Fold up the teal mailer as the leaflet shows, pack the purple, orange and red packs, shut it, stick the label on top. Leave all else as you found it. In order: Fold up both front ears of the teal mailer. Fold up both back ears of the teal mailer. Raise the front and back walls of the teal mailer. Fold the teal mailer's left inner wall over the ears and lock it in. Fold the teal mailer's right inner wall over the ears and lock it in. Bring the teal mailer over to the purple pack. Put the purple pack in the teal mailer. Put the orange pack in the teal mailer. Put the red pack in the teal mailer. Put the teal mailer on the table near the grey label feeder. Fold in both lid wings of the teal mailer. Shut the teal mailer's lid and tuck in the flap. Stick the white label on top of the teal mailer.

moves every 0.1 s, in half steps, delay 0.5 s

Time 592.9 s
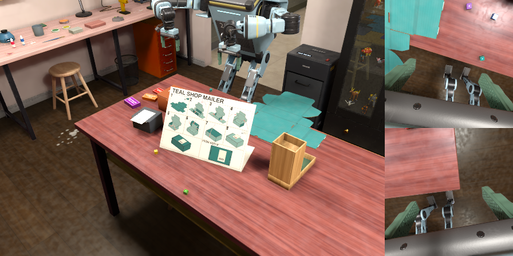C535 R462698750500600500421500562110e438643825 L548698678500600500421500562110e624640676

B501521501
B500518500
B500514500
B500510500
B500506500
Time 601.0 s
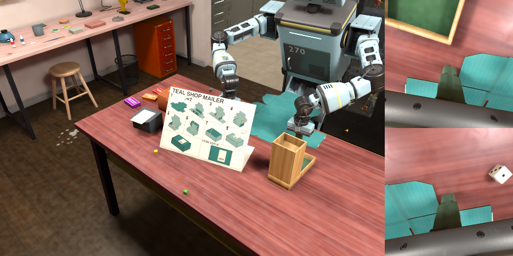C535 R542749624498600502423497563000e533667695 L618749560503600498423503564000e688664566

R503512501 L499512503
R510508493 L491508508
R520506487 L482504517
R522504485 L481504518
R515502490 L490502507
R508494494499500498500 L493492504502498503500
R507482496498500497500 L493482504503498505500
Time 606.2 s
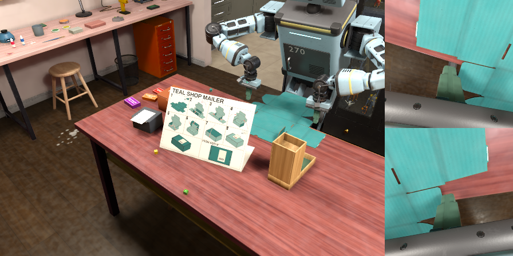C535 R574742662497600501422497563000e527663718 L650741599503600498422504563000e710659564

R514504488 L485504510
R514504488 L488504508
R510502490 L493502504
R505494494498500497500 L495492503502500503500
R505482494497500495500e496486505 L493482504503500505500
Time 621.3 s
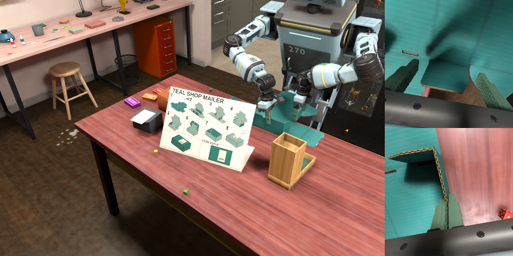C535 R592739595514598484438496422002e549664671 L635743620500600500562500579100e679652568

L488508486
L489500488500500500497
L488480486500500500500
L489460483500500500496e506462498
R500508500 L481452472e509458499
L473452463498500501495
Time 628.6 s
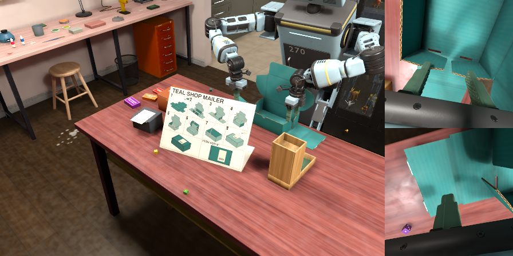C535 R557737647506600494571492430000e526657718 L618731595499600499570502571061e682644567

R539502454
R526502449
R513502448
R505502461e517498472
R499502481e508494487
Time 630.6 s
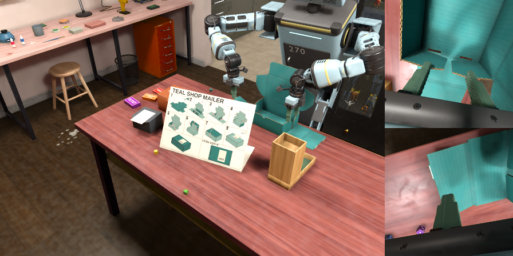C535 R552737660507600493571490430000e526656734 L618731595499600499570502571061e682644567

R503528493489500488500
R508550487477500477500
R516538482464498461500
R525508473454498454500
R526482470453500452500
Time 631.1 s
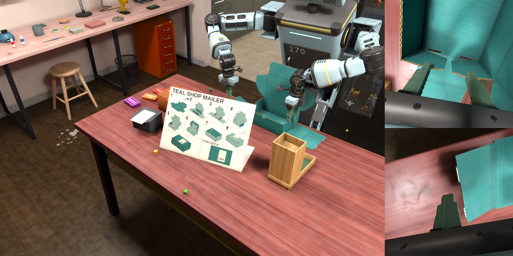C535 R548741668507599492571489430000e527657742 L618731595499600499570501571061e682644567

R525468469457502459500
R525466466469502473500
R530472465484500484500
R527498469
R522526475500500500500e492508467
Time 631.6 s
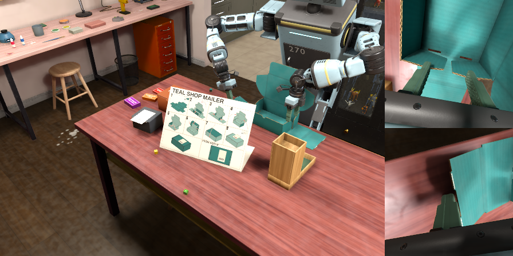C535 R552747664533589469564455438000e529662749 L618731595499600499570501571061e682644567

R515538483506500505500
R509532484510500510510
R508508487508500509500
R509482489506500505523
R519466485504500499500
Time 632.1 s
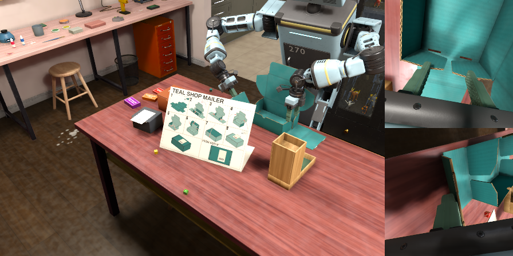C535 R559741656551570450550429451000e530665752 L618731595499600499570502571061e682644567

R527458479503500493526
R536458471503500491500
R545466467506500491513
R550472464512498497500e490486446
R552476462518498502500e489476427
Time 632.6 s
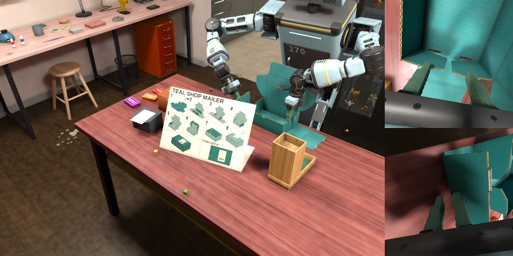C535 R562744653546576454554435447024e528665745 L618731595499600499571501571061e682644567

R553484464526496509500e491472412
R550490466529496514490e498472397
R542498466527496518500e506474395
R532504469525496519495e512476400
R522516475531494527500e523472388
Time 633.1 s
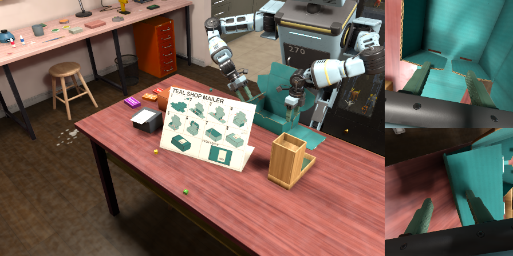C535 R572734646550576457550435443058e527662738 L618731595499600499571501571061e682644567

R512522482535492534500
R504516488525494526500
R499508496
hold
hold
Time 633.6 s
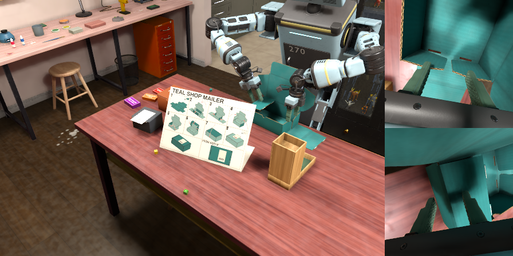C535 R584731637540589478559456432046e527655713 L618731595499600499571501571061e682644567

hold
R500520500513500513496
R499538503525500522494
R501546502523500520500
R497550499513500513500
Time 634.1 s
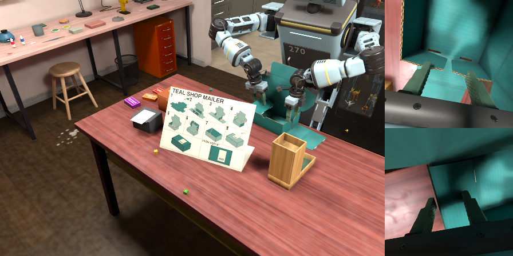C535 R586734635524597495568479429046e531650697 L618731595499600499571501571061e682644567

R497552499506498505500e517520472
R496548501504500502486e510518483
R492532503501500502500e502516499
R492526506500500500490e496516508
R488524508499500498490e496512508
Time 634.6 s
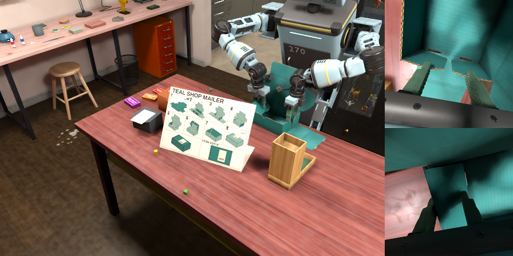C535 R586739635513599507569496428040e536651687 L618731595499600499571501571061e682644567

R487522509502500499490
R488520508502502499490
R490518507503502501490
R493516504501500502490
R494514502501500502491
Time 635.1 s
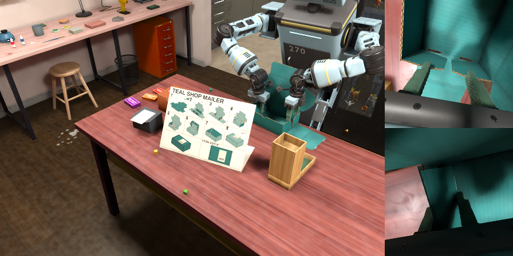C535 R585746636509599509570500428027e537654684 L618731595499600499571501571061e682644567

R494514502502500499493
R496512501502500499493
R497512499500500500494
R499512498500498500495
R499512498500498500495
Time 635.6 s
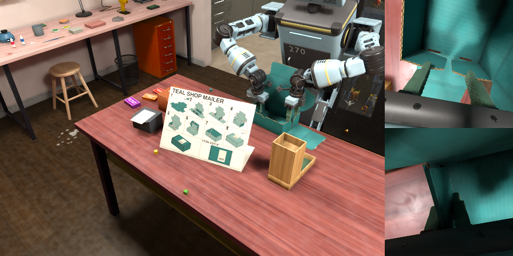C535 R584747637510599509570500428015e536655686 L618731595499600499571501571060e682644567

hold
hold
hold
R501500509530498473510e499558513
R503488519557498449504e507588507
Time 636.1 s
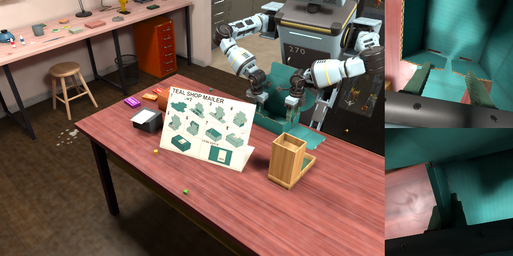C535 R583748638509599510569501428008e536655686 L618731595499600499571501571060e682644567

R504488517550496459500e517558489
R503496508524494486500e515520480
R500510507512494499500
R499520506
R499534506
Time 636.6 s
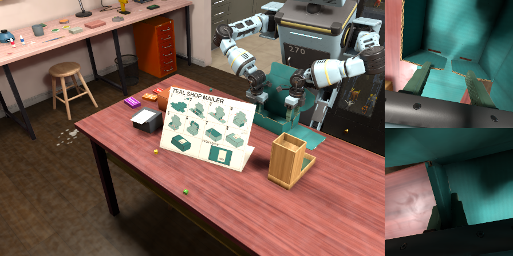C535 R584747639516597518570502428017e536659687 L618731595499600500571501571061e682644567

R497544507
R498544508 L501520497
R500540510
hold
R502536511513500494503
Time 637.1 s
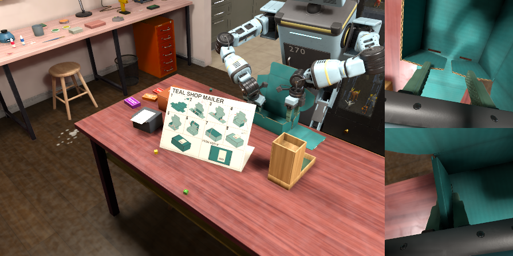C535 R585746640531587538572505430013e539667684 L618731595499600499571501571061e682644567

R502534511512500492500
R502534511510502490500
hold
hold
R503532512512500489500
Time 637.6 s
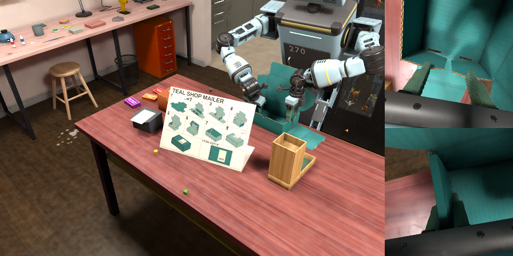C535 R584747639528589535572505431013e539667684 L618731595499600499571501571061e682644567

hold
hold
R506508505503502493506 L501482497
R509488499492506496500 L503450493501504497487e514464500
R507486496481504508500 L514454485499522498500
R500492493472502524500e490468510 L530486480501544497472
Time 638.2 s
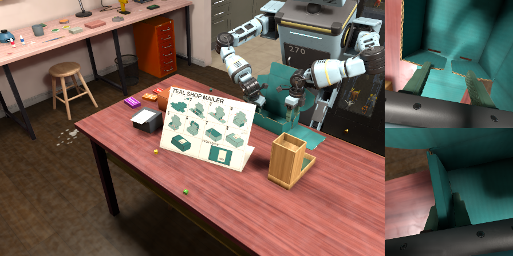C535 R584748639528590534571504430016e539667685 L618731595499600500571501571061e682644567

R497500492472500526500e492468506 L533506478501558497500
R494500492479500522478 L528506476501564497481
R493500497488500511500 L525502480501566497500
R495500503495500503500 L526502482501566497490e528500495
R496502505 L535506476501566497500e535496495
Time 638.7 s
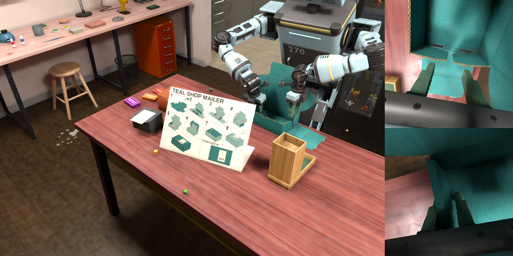C535 R585746638523595523570500428022e536665688 L620724593500600500578500562041e685640567

R495502503500498500500 L544508468501564497495e547498495
R478502500502490499500 L557512456501566497500e562506494
R464502498500484500500 L571514447501566497500e575506497
R474502498500488500500 L579518442501564497500e580508501
L580526441499562498500
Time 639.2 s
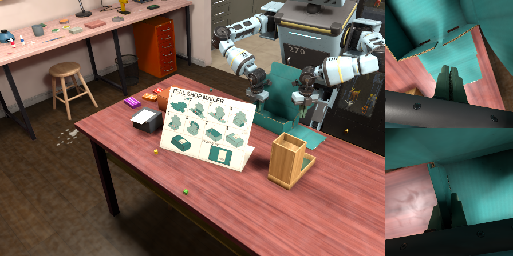C535 R583745637510599509570500428009e535659689 L628724587502600499600498506003e693640565

L560558460501546497500
L530578480499524498500e516554499
L512558492499510498500
L503520498500502500500
L500502500
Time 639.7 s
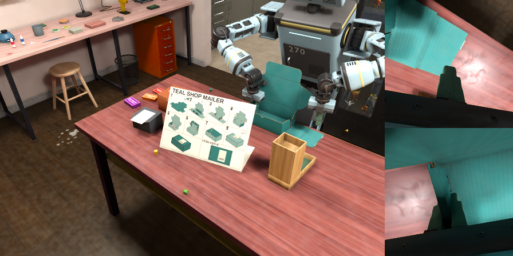C535 R578746637509599511575500434009e534659691 L645728573502600498585497448000e711641564

hold
hold
hold
L498516501
L498532501
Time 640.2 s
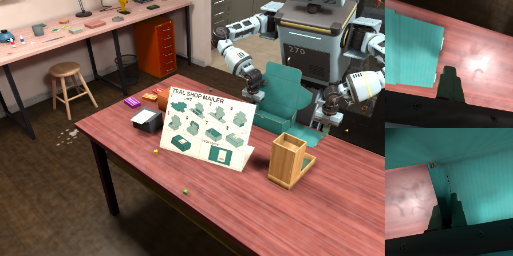C535 R578746637509599511575500434009e534659691 L652740569503600498575496434000e718649564

L498538501
L499536503
L498532504
L495524506
L490514510
L486504512
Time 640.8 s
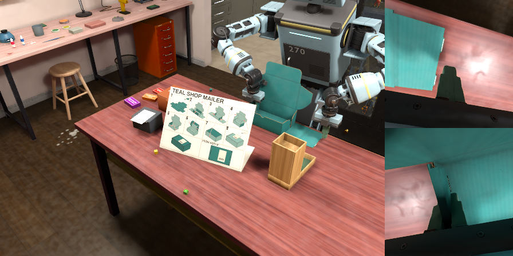C535 R578746637509599511575500434009e534659691 L652743569503600498576496435000e717651564

L486504512
L490502507501502502500
L493494504502502503500
L492480506503500505500
L490466507504500507500
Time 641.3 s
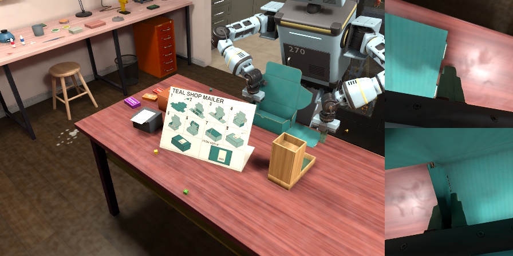C535 R578746637509599511576500434009e534659691 L651750570503600497576496435000e714655564

L488458511507500507500
L482456517508500509500
L474456522507500510500e503480501
L467458530510500510500e497480499
L460464534510500510500
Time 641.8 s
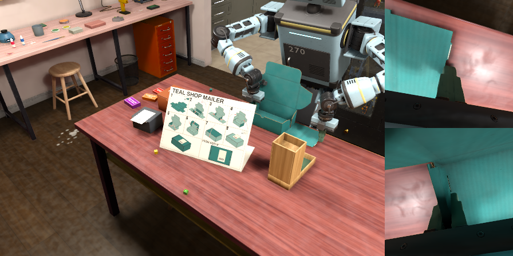C535 R578746638509599512575501434009e534659691 L649748571502600498575497434000e713654564

L455472540510500510500
L458482538510500510500
L502510499
L553538457
L569552441499500498500e554516509
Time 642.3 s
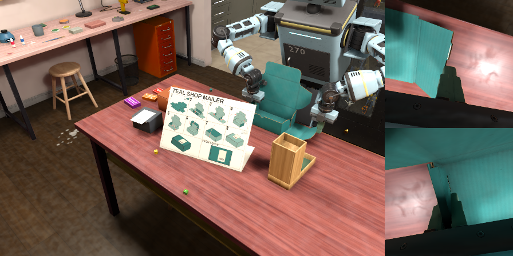C535 R578746638509599512575501434009e534659691 L645737575496600504575506435000e716649564

L560550450497500495500
L533526470495500496500
hold
hold
hold
